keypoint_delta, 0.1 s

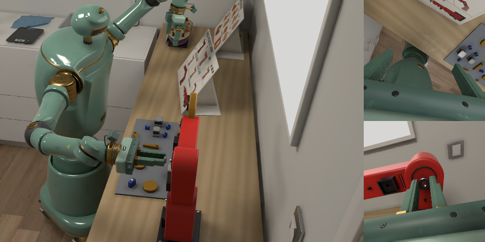R -11 783 884, 99 -1 -10, -10 0 -99, 20. L 4 786 1729, -14 99 1, 28 5 -96, 110. Base. Camera 1128, 4 59 81, 100 -6 0

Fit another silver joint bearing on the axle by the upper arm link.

R500500501498500480502500520 L500500500 B500500500
